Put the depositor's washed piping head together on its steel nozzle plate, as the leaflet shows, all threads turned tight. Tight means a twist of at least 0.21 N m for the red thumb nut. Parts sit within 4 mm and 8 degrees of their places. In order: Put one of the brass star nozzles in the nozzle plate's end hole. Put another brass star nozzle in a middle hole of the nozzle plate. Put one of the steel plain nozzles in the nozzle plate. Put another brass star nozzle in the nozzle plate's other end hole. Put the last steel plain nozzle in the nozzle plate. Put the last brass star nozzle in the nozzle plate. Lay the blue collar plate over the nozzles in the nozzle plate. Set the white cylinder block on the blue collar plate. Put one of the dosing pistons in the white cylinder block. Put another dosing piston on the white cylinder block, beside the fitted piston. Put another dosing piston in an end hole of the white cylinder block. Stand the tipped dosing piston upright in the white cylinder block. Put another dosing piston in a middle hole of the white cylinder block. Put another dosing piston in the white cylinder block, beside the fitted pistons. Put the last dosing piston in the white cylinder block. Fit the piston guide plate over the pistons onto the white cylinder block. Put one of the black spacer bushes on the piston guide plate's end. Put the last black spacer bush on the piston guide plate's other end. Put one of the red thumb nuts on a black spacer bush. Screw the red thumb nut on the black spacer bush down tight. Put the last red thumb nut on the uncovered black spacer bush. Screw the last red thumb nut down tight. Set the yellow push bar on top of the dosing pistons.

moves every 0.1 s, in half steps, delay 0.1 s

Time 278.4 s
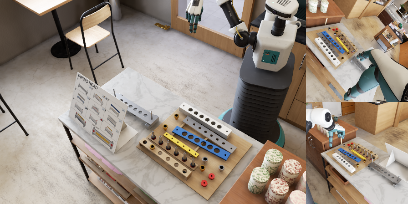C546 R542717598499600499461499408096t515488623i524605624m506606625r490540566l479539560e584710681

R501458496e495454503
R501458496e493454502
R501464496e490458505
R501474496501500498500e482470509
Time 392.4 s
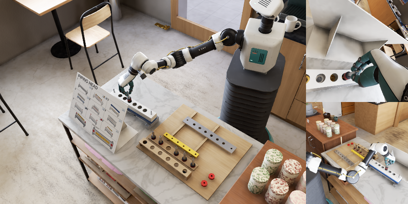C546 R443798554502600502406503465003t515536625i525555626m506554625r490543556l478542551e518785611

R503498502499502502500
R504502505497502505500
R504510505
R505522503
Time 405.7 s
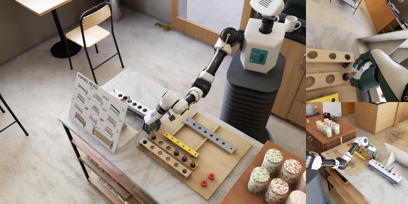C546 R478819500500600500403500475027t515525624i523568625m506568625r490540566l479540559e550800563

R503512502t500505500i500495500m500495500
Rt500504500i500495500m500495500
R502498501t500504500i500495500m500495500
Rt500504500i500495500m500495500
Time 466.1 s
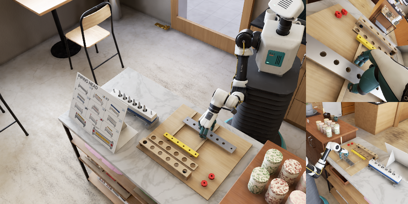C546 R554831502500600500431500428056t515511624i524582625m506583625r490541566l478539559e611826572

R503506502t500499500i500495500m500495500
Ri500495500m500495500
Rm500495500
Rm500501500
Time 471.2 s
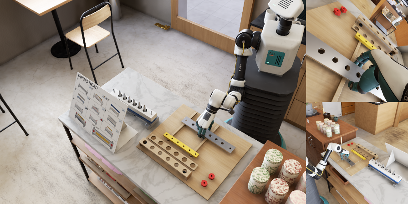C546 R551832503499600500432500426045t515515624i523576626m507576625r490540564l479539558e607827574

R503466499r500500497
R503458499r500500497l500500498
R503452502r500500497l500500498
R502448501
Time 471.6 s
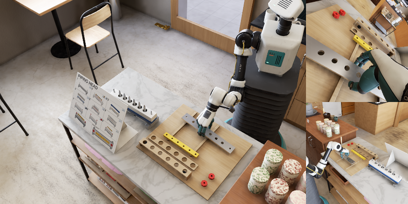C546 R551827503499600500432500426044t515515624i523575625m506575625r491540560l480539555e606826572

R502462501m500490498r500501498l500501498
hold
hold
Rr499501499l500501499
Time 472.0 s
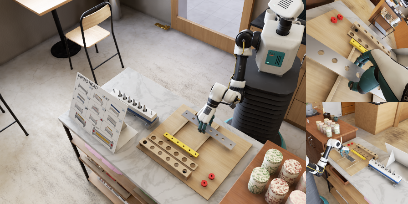C546 R551821503499600500432499426044t515515624i523575625m506575625r491541558l479540552e605824568

R499492502
R476484511
R450476523498500499500m500490497r500501499l500501499
R424466535
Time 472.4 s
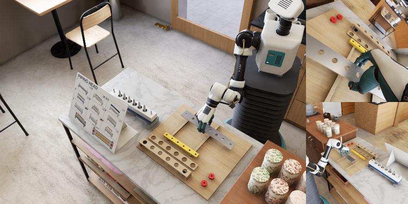C546 R549820504499600500432500426044t515515624i523575625m506575626r490541557l479541551e602824569

R412462539499498497500
R406460541498498499500
R407462544498498499500
R407462544497498498500
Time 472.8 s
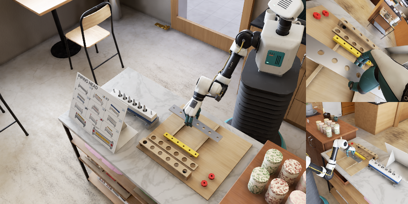C546 R531814512500600499433500426044t515515624i523575625m506575625r490542556l478542551e576819581

R408462542
R408464542498498499500
R406466541498498499500
R405466542497498498500
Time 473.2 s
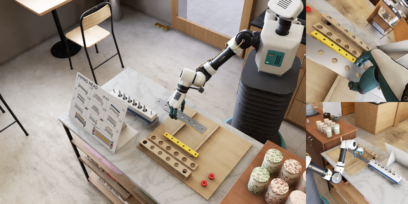C546 R511808520502600499434500425044t515515624i523575625m506575625r490542556l478542551e553806599

R405466542
R404466544
R403468543498498499500
R405470542497498498500
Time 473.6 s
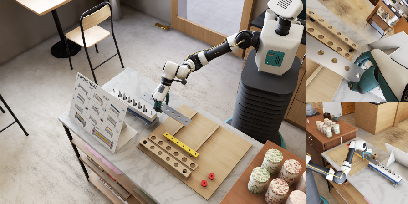C546 R490802529503600497435500424044t515515624i523575625m506575625r490542556l478542551e542791610

R403472543
R404478544
R408482542498498499500
R424488535
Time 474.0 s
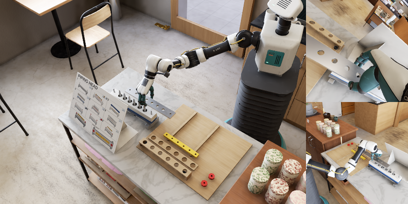C546 R469797538505600496436500423044t515515624i523575625m506575625r490542556l478542551e538782606

R444490526
R473494514
R494494506
R504494500
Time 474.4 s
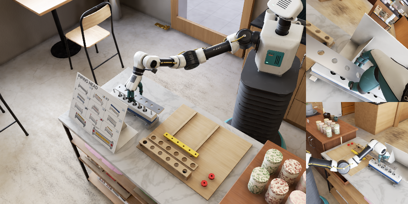C546 R456797544506600495436500423044t515515624i523575625m506575625r490542556l478542551e537775596

hold
hold
hold
hold
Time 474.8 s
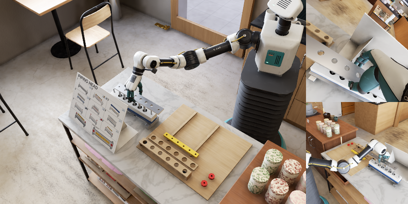C546 R456797544506600496436500423044t515515624i523575625m506575625r490542556l478542551e537775596

R508494503
hold
R508492503
R506492501
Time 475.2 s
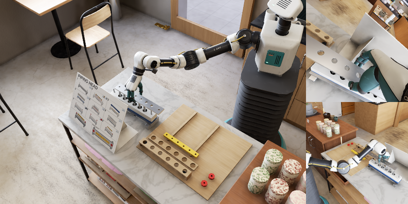C546 R456797544506600496436500423044t515515624i523575625m506575625r490542556l478542551e537776596

hold
hold
B499497500
B497489500
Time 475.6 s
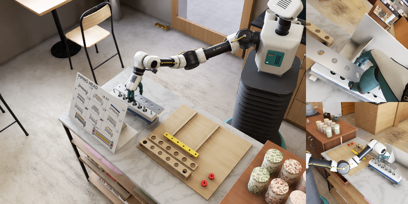C546 R457797544505600496436500423044t515515624i523575625m506575625r490542556l478542551e537776597

B495480501
B493473501
B492471500
B493476500
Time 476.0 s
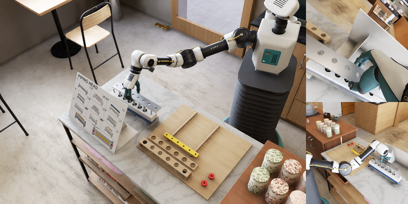C546 R451797548506600496436500423044t515515624i523575625m506575625r490542556l478542551e531776601

B496486500
hold
hold
hold
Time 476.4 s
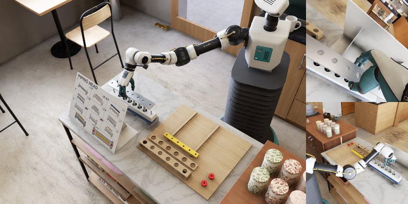C546 R445797553506600495436500423044t515515624i523575625m506575625r490542556l478542551e525776606

hold
R497498508498500499500
hold
hold
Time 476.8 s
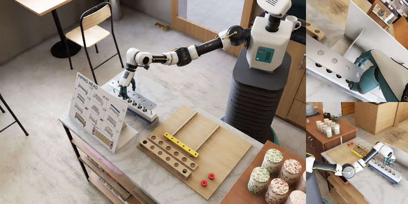C546 R446797552506600496436500423044t515515624i523575625m506575625r490542556l478542551e526776605

hold
hold
hold
R503512502
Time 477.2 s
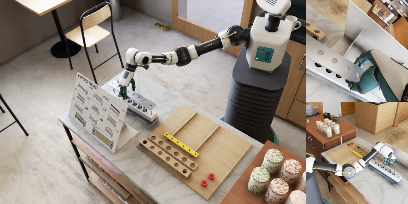C546 R446797552506600495437500423044t515515624i523575625m506575625r490542556l478542551e526776605

R502528504502500501500
R503532502
R503524502
R506524501
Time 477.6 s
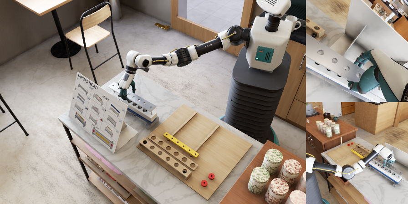C546 R445802553505600496437500423044t515515624i523575625m506575625r490542556l478542551e526778606

R505520503
R505510503
hold
hold
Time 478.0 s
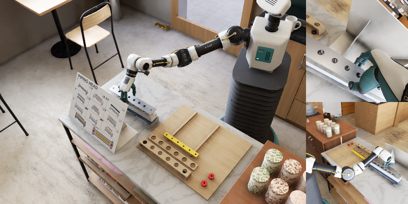C546 R445807553505600496437500423044t515515624i523575625m506575625r490542556l478542551e527780608

Rt500520496i500490498r500501499
hold
R504494500
R504496500499500502500
R504500500
R505502503
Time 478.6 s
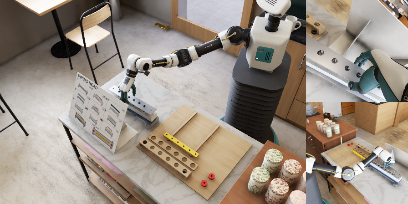C546 R445807552505600496436500423044t515515624i524575625m506575625r490543556l478542551e527780608

hold
hold
hold
hold
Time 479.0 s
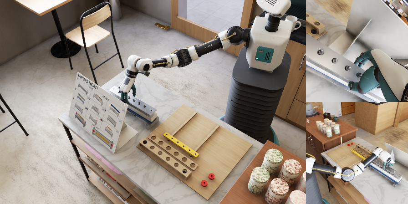C546 R445808553505600496436500423044t515515624i524575625m506575625r490543556l478542551e527781609

hold
hold
Rt501520497
R505492503
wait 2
R503502502
R503510502
R505516503
R506514501t501516498i499493499m500493498
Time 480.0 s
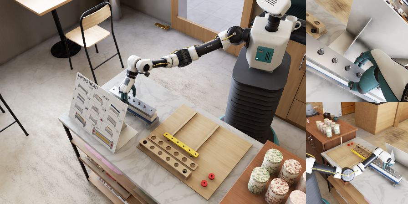C546 R445810553505600496436500423044t515515624i524575625m506575625r490543556l478542551e527781609

R504510500t500505500i500497500m500498500
R504506500t500499500i500501500m500501500
Rt500497500i500503500m500503500
Rt500495500i500505500m500505500
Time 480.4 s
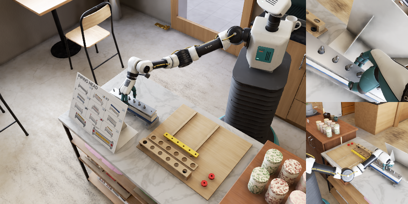C546 R445812553504600496436499423046t515514625i524575625m507576626r490543556l478542551e527782609

Rt500492500i500510500m500510500r500498504l500498504
Rt500496500i500508500m500508500r500499503l500499503
R505494503r500498507l501498506
R505492503t500501500i500501500r500499504l500499503
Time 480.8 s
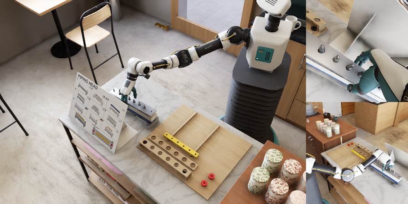C546 R445813553505600496437500423062t515507625i524584626m507584625r490541558l478540553e528782609

R505484503502500504500
R506472501504500505500t500506500i500494500m500494500r500500504l500500504
R510468499506500506500t500512500i500488500m500488500
R515468495506500506500i500488500m500488500l501500503
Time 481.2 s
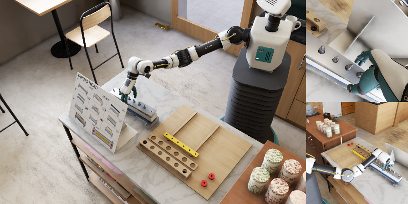C546 R445811553503600497437500423060t515509625i524584626m507585625r490540563l478539557e527782610

R521478489t500511500i500488500m500488500
R527488484t500509500i500494500m500495500
R529494480t500503500i500495500m500495500
R530494479t500503500
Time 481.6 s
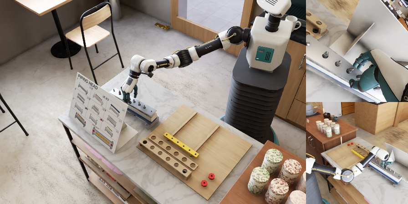C546 R449807551500600500437500423032t515522625i524570626m507570626r490541566l479539560e528783610

R530494479t500502499i500497499m500497499l500500499
R530494479t501509498i499495499m500495498r500500498l500500498
R529494480t500502500i499500500m500499500r500499500l500499500
R529496480i500501501m500501501r500500501l500500501
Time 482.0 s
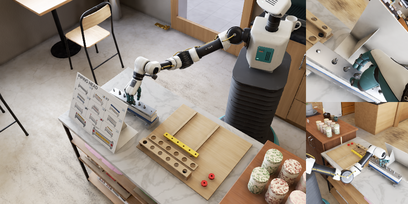C546 R454807546500600500437500423024t515527624i524566625m507566625r490541565l479539559e529786610

R529496480l500500501
R527494479
R527494479t500499500
R526494481
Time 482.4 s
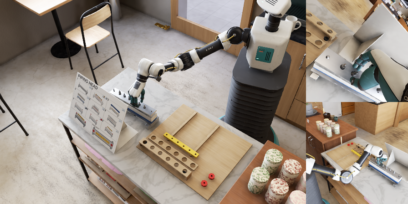C546 R459807541500600500437500423025t515527624i524567626m507567625r490540566l479539560e530789609

R519500488
R508504498
R502504501
R501504503
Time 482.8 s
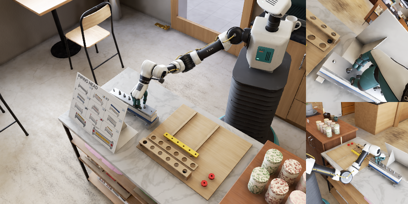C546 R463807538500600500437500423025t515526624i524567626m507567626r490540566l479539560e532791608

R499506502
R499508502i500501500
R502510501
R504512500i500502500
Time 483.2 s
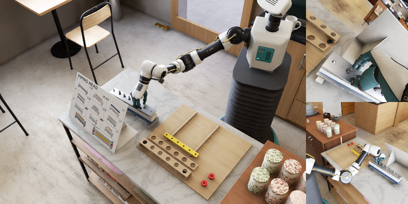C546 R462807538500600499437499423025t515526624i524566625m507567626r490540566l479539560e532790607

R506508501
R508500503
R506498506
R501500506
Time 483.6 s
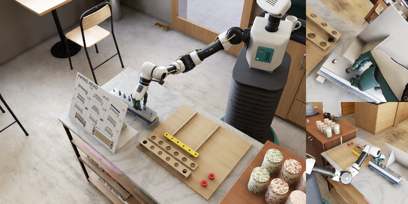C546 R463810538501600500437500423026t515526624i524568625m507567626r490540566l479539560e532792608

R501502503
R503502499
hold
hold
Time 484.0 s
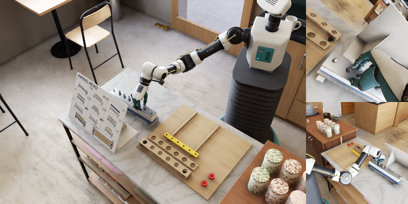C546 R463810539500600500437500423026t515526624i524567625m507567625r490540566l479539560e532792609

R503490499
R503476499
R506462499
R508458498
R507470500
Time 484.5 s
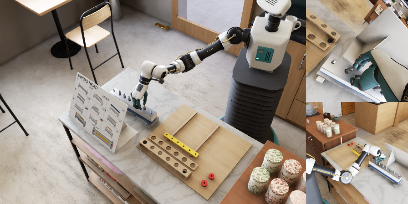C546 R463807538500600500437500423026t515526624i524568625m507567626r490540566l479539560e532791607

hold
hold
hold
hold
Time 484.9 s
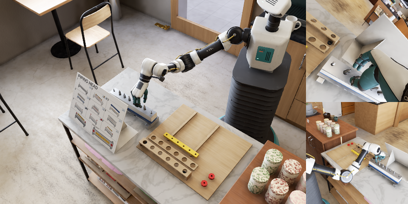C546 R463804538500600500437500423026t515526624i524568625m507567626r490540566l479539560e531790607

hold
R502496501
R500496500
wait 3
R504496500t504502500i500504501m500501500
Rt527513498i502523500m500512503r500499504l500500501
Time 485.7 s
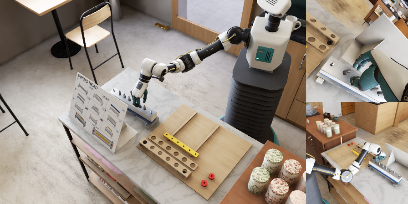C546 R463804538500600500437500423026t515526624i524568625m507567626r490540566l479539560e531789606

Rt546533486i503550491m500544502r498509534l499501516
Rt547551469i502560479m499563492r494551554l493522540
Rt523559457i501548476m498569475r492595532l483566536
Rt494551460i500528480r494595497l481580509
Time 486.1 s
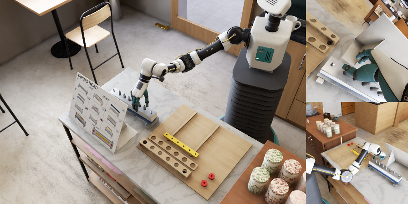C546 R463804538500600500437500423041t561554613i527614619m507607629r488549602l478540578e531790606

Rt486530476i500513489r498558477l487561486
Ri500506494m499507493
Rt495503499r500505495l500508493
R515502491503504499500
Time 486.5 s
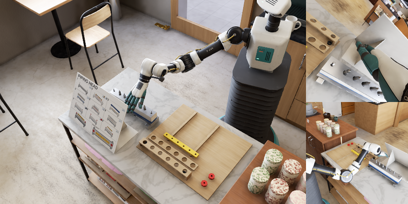C546 R463804538500600500437500423028t558603574i527643598m505652604r483643599l460620588e531789606

R537512471504510498500t499500501m500500499
R558522449508516495500m500501499
R572530437510518492500t501499500m500500499l500501499
R580534428510520492500
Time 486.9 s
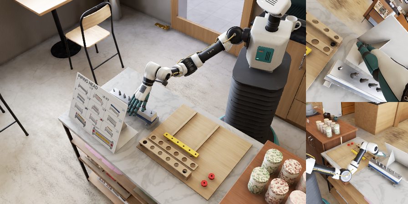C546 R469807532503600503432504427029t556604574i527643597m504654602r483644598l460623585e535794599

R583540427511522493500t499500500
R579540429513520494500t499500500
R580542432513520494500l500500499
R569542439510518495500
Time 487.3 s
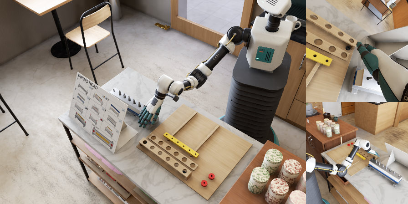C546 R486816518509599510422513439029t556604574i527643597m504653602r483644598l460624584e548801580

R551544456508512495500
R530534474506506499500l500501499
R514516492503502499500
hold
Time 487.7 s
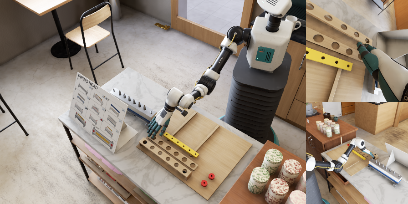C546 R497825508513598515417519448029t555604574i527643597m504653601r483644598l460622586e559803570

Rl500501498
hold
R500502500
R497512498l500501499
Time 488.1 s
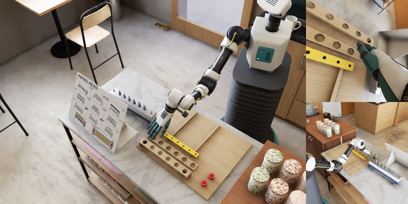C546 R497825508514598515417520448029t555604574i527643597m504653601r483644598l460623586e559803569

R492520497
R487520494
R486516492l499501498
R491514492
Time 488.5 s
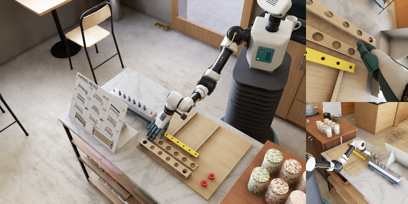C546 R495829507514598515417520448029t555604574i527643597m504653601r483644598l460623585e559803569

R496512495
R498508499499502502500l500501499
R502504501
R509500508l500502498
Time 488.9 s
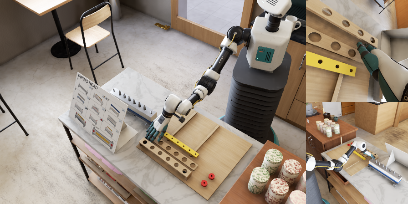C546 R493833505514598515417520448029t555604574i527643597m504653601r483644598l460622587e559802568

R513498513m500499502l500502498
R514498516
R510496511m500499502
hold
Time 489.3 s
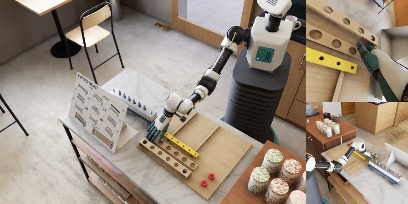C546 R495833507513598514416519448030t555604574i527643597m504654601r483644598l460624584e560804571

R503494502m500499501l500499500
R503486502m500500499
R505478503l500499501
R507476507m500499500
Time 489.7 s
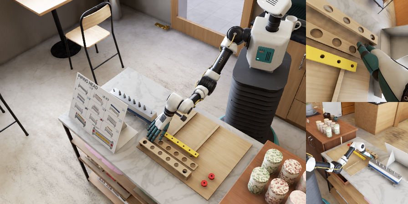C546 R496832508513598515417519448029t555604574i527643597m504653602r483644598l460623584e560805571

R507480507m500500501
hold
hold
hold
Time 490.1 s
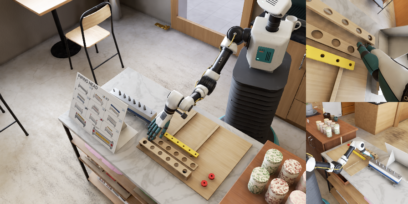C546 R496829509513598515417519448030t555604574i527643597m504654601r483644598l460623585e559805571

R510484495497496501500
R520474487492492502500
R534476472486486503500
R546484460481480504500
